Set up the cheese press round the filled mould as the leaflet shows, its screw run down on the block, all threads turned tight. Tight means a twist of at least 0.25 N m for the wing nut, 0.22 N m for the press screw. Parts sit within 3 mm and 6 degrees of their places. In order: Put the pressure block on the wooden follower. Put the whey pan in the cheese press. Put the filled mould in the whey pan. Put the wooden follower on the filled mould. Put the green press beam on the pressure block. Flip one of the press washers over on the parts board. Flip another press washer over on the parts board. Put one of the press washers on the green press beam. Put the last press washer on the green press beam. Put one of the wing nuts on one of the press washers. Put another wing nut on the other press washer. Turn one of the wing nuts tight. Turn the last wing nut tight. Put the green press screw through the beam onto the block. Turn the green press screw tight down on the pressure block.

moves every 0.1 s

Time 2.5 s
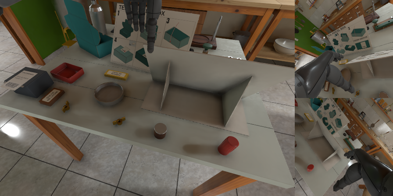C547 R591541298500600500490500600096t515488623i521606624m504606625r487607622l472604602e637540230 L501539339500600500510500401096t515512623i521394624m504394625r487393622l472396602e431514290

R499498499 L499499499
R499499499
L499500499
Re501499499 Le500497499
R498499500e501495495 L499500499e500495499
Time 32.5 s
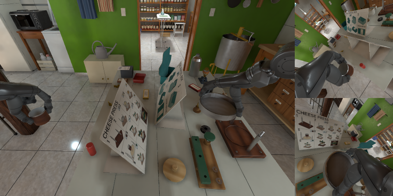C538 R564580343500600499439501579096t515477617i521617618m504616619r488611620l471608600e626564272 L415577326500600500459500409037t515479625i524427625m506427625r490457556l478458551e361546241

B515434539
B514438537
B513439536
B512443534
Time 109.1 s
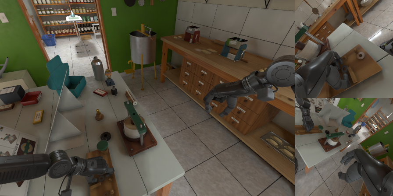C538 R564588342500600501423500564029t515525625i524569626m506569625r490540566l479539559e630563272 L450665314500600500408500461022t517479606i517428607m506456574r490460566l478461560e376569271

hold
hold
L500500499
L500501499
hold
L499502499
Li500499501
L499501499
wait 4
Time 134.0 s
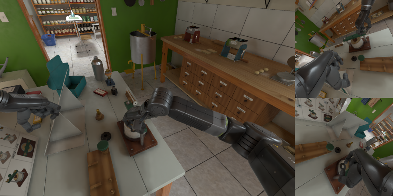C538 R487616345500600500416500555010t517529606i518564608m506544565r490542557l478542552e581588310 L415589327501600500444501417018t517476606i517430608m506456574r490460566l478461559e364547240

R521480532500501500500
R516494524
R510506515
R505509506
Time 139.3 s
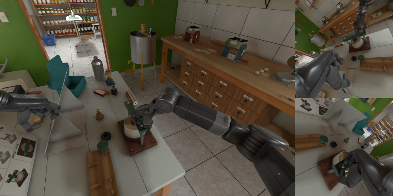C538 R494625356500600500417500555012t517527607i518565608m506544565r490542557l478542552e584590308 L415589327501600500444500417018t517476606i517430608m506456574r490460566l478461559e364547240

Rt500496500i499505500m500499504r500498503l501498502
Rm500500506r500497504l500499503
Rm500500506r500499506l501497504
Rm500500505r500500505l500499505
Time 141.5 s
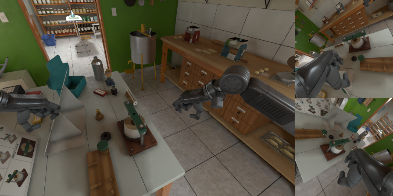C538 R539599347500600501417499555018t517524607i517570608m506544574r490540566l478539560e619574287 L415589327501600500444501417018t517476606i517430608m506456574r490460566l478461559e364547240

R559480488
R550484490
R537488493
R523493496
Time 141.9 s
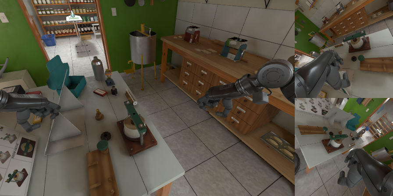C538 R562591343500600501417499555018t517524607i517570608m506544574r490540566l478539560e629567274 L415588327501600500444501417018t517476606i517430608m506456574r490460566l478461559e364547240

hold
R501499500
hold
R500499500
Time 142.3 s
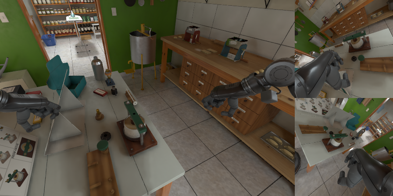C538 R565591343500600500417500555018t517524607i517570608m506544574r490540566l478539560e630566273 L415588327501600500444500417018t517476606i517430608m506456574r490460566l478461559e364547240

hold
hold
R500500500
hold
R499500500
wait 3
B499501500
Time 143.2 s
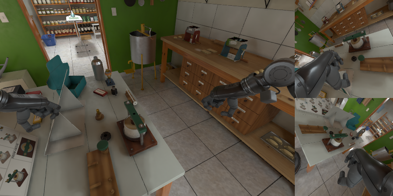C538 R564591343500600500417500555018t517524607i517570608m506544574r490540566l478539560e630566273 L415588327501600500444500417018t517476606i517430608m506456574r490460566l478461559e364547240

B497505499
B494509497
B491515496
L497500497500500500500 B487519495
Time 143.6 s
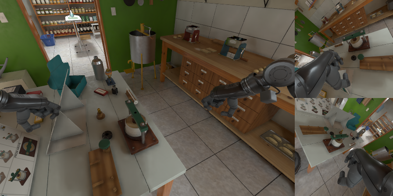C538 R564591343500600500417500555018t517524607i517570608m506544574r490540566l478539560e629566272 L415588327500600500444500417018t517476606i517430608m506456574r490460566l478461559e363547239

B484524494
L498499498 B481529493
B479534492
B476537491
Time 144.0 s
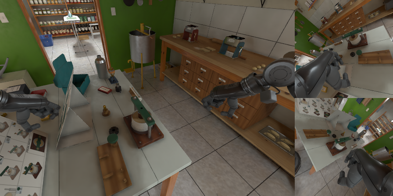C538 R564591343500600500417500555018t517524607i517570608m506544574r490540566l478539560e631566275 L415588327500600500444500417018t517476606i517430608m506456574r490460566l478461559e365547241

B474541489
B471545488
B469550487
B467552487
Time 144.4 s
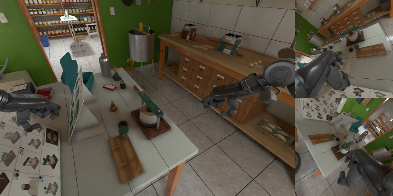C538 R564591343500600500417500555018t517524607i517570608m506544574r490540566l478539560e631566275 L415588327500600500444500417018t517476606i517430608m506456574r490460566l478461559e366547241

B465556486
B463558486
B462560485
B461562484
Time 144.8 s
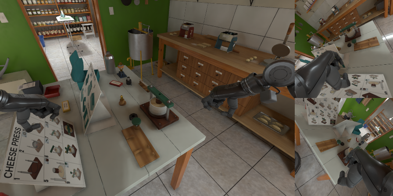C538 R564591343500600500417500555018t517524607i517570608m506544574r490540566l478539560e632566276 L415588327500600500444500417018t517476606i517430608m506456574r490460566l478461559e367547242

B460563484
B459565484
B459565484
B459566483
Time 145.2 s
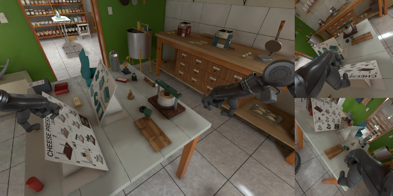C538 R564591343500600500417500555018t517524607i517570608m506544574r490540566l478539560e632566276 L415588327500600500444500417018t517476606i517430608m506456574r490460566l478461559e367547242

B458567483
B458566483
B458566483
B459565483
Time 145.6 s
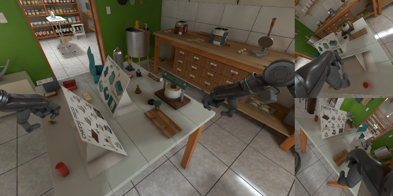C538 R564591343500600500417500555018t517524607i517570608m506544574r490540566l478539560e632566276 L415588327500600500444500417018t517476606i517430608m506456574r490460566l478461559e367547242

B460564484
B461562485
B462560485
B464556486
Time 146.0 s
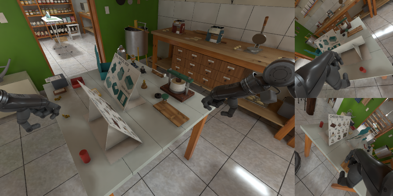C538 R565591343500600500417500555018t517524607i517570608m506544574r490540566l478539560e633566276 L415588328500600500444500417018t517476606i517430608m506456574r490460566l478461559e367547242

B465554486
B468551487
B470548488
B472544489
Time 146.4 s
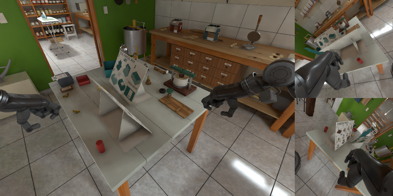C538 R564591343500600500417500555018t517524607i517570608m506544574r490540566l478539560e632566275 L415588328500600500444500417018t517476606i517430608m506456574r490460566l478461559e366547242

B474540490
B477536491
B480531492
B483526493
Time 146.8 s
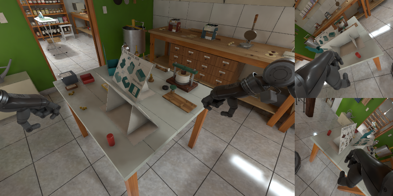C538 R565591343500600500417500555018t517524607i517570608m506544574r490540566l478539560e631566275 L415588328500600500444500417018t517476606i517430608m506456574r490460566l478461559e366547241

B486522494
B489517496
B492513497
B495507498
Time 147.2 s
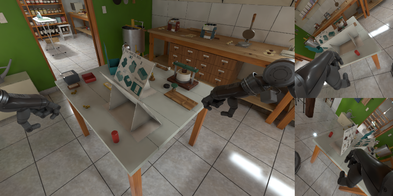C538 R565591343500600500417500555018t517524607i517570608m506544574r490540566l478539560e631566274 L415588328500600500444500417018t517476606i517430608m506456574r490460566l478461559e365547241

B499503499
B502504498
B505510495
B507517492
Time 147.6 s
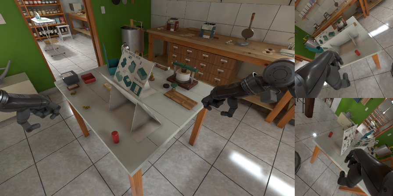C538 R564591343499600500417500555018t517524607i517570608m506544574r490540566l478539560e629566273 L415588327500600500444500417018t517476606i517430608m506456574r490460566l478461559e363547239

B510524489
B513530486
B516536482
B518542479
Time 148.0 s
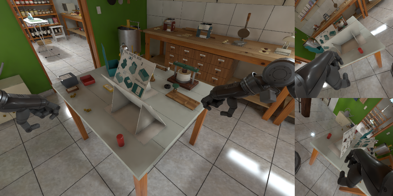C538 R564591343500600500417500555018t517524607i517570608m506544574r490540566l478539560e631566274 L415588328500600500444500417018t517476606i517430608m506456574r490460566l478461559e366547238

B521547477
B523551476
B525556473
B527560471
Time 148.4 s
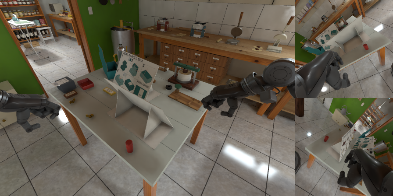C538 R564591343500600500417500555018t517524607i517570608m506544574r490540566l478539560e632566274 L415588327500600500444500417018t517476606i517430608m506456574r490460566l478461559e366547238

B528563469
B530566468
B530567467
B532570466
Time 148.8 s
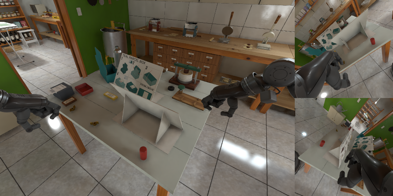C538 R564591343500600500417500555018t517524607i517570608m506544574r490540566l478539560e633566274 L415588327500600500444500417018t517476606i517430608m506456574r490460566l478461559e367547238

B532569466
B533570466
B532569466
B531569467
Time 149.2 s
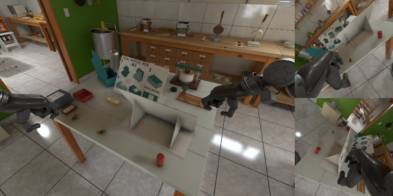C538 R564591343500600500417500555018t517524607i517570608m506544574r490540566l478539560e633566273 L415588327500600500444500417018t517476606i517430608m506456574r490460566l478461559e368547237

B530567467
B529564469
B527561470
B526558472
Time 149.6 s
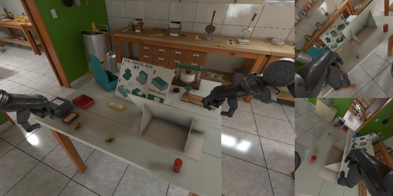C538 R565591343500600500417500555018t517524607i517570608m506544574r490540566l478539560e633566273 L415588327500600500444500417018t517476606i517430608m506456574r490460566l478461559e367547238

B524552475
B522548477
B519544479
B516538481
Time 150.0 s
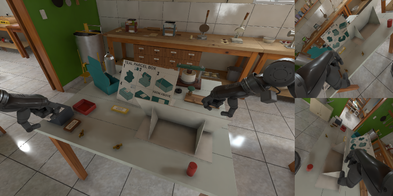C538 R565591343500600500417500555018t517524607i517570608m506544574r490540566l478539560e632566273 L415589327500600500444500417018t517476606i517430608m506456574r490460566l478461559e367547238

B514532484
B511526487
B508519491
B505513494
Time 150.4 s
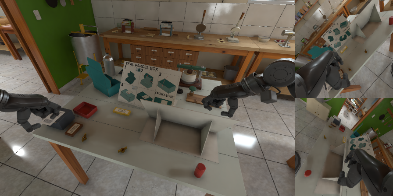C538 R565591343500600500417500555018t517524607i517570608m506544574r490540566l478539560e631566272 L415589327501600500444500417018t517476606i517430608m506456574r490460566l478461559e366547239

hold
hold
hold
hold
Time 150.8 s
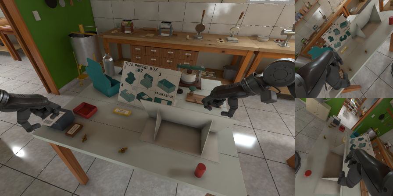C538 R564591343500600500417500555018t517524607i517570608m506544574r490540566l478539560e629566273 L415588327500600500444500417018t517476606i517430608m506456574r490460566l478461559e364547240

hold
hold
Ri500500501
Rt501496506i500506508m500500508
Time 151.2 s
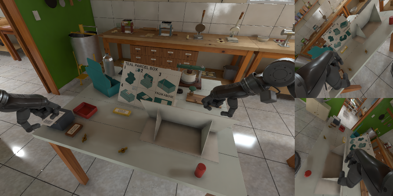C538 R564591343500600500417500555018t517524607i517570608m506544574r490540566l478539560e630566273 L415588327500600500444500417018t517476606i517430608m506456574r490460566l478461559e364547240

Rt501485515i501519516m499510530
Rt500473517i502530515m499538547
Rt500470509i506528507m500559540
Rt498480502i505513501m501545521
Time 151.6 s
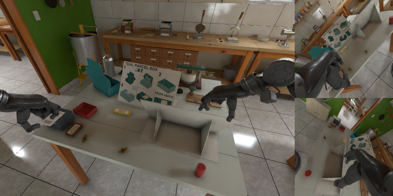C538 R564591343500600500417500555086t518495624i521604625m505588625r490540566l478539560e630566273 L415588327500600500444500417018t517476606i517430608m506456574r490460566l478461559e364547240

Rt498491499i505505499m501526503
Rt498496499m501511499
hold
hold
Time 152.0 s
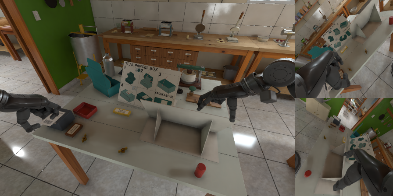C538 R564591343500600500417500555096t516488623i524606624m506605625r490540566l478539560e630566273 L415588327500600500444500417018t517476606i517430608m506456574r490460566l478461559e364547240

R493493500500501500500t499506501i500495501m500497500
R483488500500502500500t500512501i500489501m500490500
R465493501500504500500t500516501i500486501m500487500
R451505502500505500500t500513500i500488500m500487500
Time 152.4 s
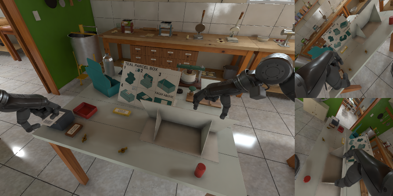C538 R555589343500600500419500558077t515502624i524593626m506595625r490540566l478539560e627567278 L415588327500600500444500417018t517476606i517430608m506456574r490460566l478461559e364547240

R441515503500507500500t500512500i500489500m500487500
R440520503500507500500t500514500i500489500m500488500
R441523503500508500500t500515500i500489500m500488500
R441524502501508500500t500511500i500489500m500488500
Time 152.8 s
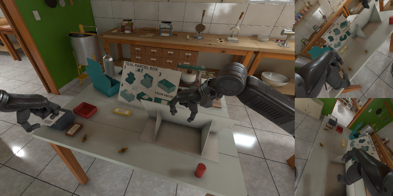C538 R531597344500600499425501567046t515518624i524579626m506579625r490540566l478539560e616574292 L415588327500600500444500417018t517476606i517430608m506456574r490460566l478461559e364547240

R441523502501508500500t500499500i500499500m500499500
R441523501500508500500t500503499i500497499m500498499r500500498l501500498
R442525502500508501500t500502500i500496500m500496500r500499500l501500500
R443527502501508501500t500502500i500497500m500498500r500499500e453516523
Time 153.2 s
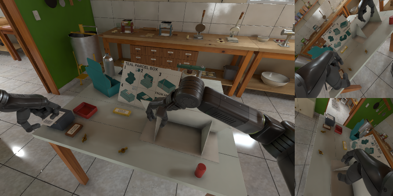C538 R507607345500600499433500574037t515521624i524574625m506574625r490540565l479539559e598582305 L415588327500600500444500417018t517476606i517430608m506456574r490460566l478461559e364547240

R445530501501509500500t500505500i499496500m500497500r500500498l500501498
R447531502501509500500t500501500i500498500m500498500r500501500l500500501
R450536501500508500500t500502500m500498500l500500501
R452540501500508500500t500499500r500500502
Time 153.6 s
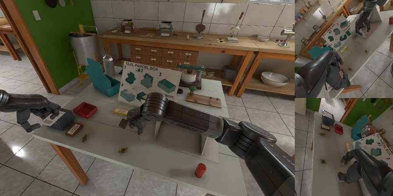C538 R486621346500600499443501582033t515523624i524571625m506572625r490540565l479539560e578589311 L415589327500600500444500417018t517476606i517430608m506456574r490460566l478461559e364547240

R457545501501508500500m500499500
R463549501501507501500
R472554501501507501500e470523491
R481553501501506500500
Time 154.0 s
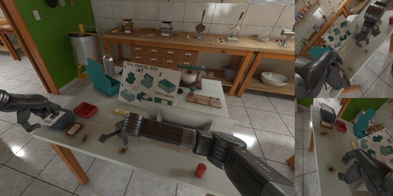C538 R471641347500600500451500587033t515523624i524571625m506571625r490540566l479539560e562599309 L415588327500600500444500417018t517476606i517430608m506456574r490460566l478461559e365547240

R490544500501505500500
R497531500
R501517500500502501500
hold
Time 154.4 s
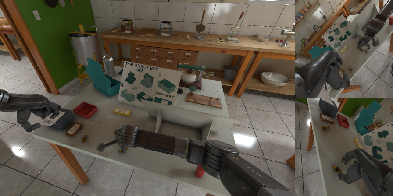C538 R469652347500600500455500589033t515523624i524571625m506571625r490540566l479539560e558604305 L415588327500600500444500417018t517476606i517430608m506456574r490460566l478461559e365547240

hold
hold
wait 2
R502498500
hold
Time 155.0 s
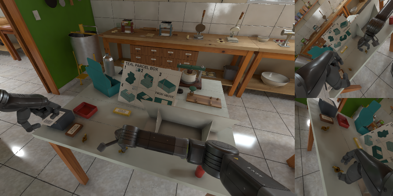C538 R469652347500600500455500589033t515523624i524571625m506571625r490540566l479539560e558604305 L415588327500600500444500417018t517476606i517430608m506456574r490460566l478461559e365547240

hold
hold
R502505499
R502512499501499500500
R502519499
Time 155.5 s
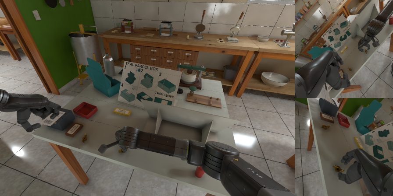C538 R470655347500600500454500589033t515523624i524571625m506571625r490540566l479539560e558605305 L415588327500600500444500417018t517476606i517430608m506456574r490460566l478461559e365547240

R501520500
R501519499
R501515499500500500500
R501509499
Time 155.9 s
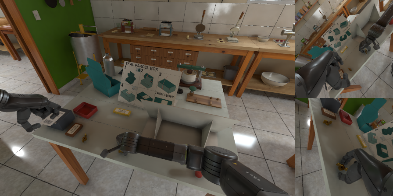C538 R470663347500600500454500589034t515522624i524571625m506571625r490540566l479539560e557608303 L415588327500600500444500417018t517476606i517430608m506456574r490460566l478461559e365547240

hold
hold
Rt500502500i500497500m500498500
Rt500507500i500492500m500493500
Rt500511500i500488500m500489500
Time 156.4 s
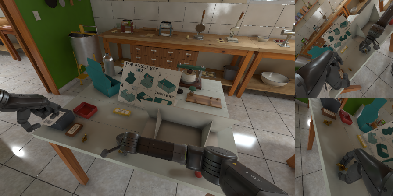C538 R469663347500600500454500589028t515524624i524566626m506567625r490540566l479539560e557608303 L415588327500600500444500417018t517476606i517430608m506456574r490460566l478461559e365547240

Rt500512500i500488500m500489501
Rt500512500i500494500m500496501
Rt500500499i500499500m500498500
Rt501507497i499496498m500497498r500500499l500500499
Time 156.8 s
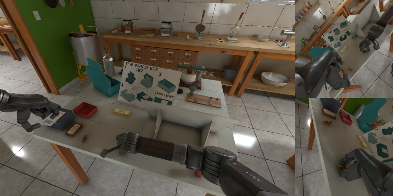C538 R469663347500600500454500589016t515529625i524560626m506561626r490540566l479539560e557608303 L415588327500600500444500417018t517476606i517430608m506456574r490460566l478461559e365547240

Rt502513495i498493497m500494496r500500497l500500497
Rt502519494i498491497m500493496l501500497
Rr500500497
Rt502517495r500500497l501501497
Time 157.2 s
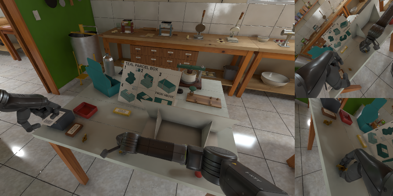C538 R469663347500600500454500589014t515530624i524558625m507560624r490540563l479539557e557608303 L415588327500600500444500417018t517476606i517430608m506456574r490460566l478461559e365547240

Rr500500497
Rr500500497
Rr500500497l500500498
hold
Rr500501497l500500498
Lt500500502i500499502m500500501
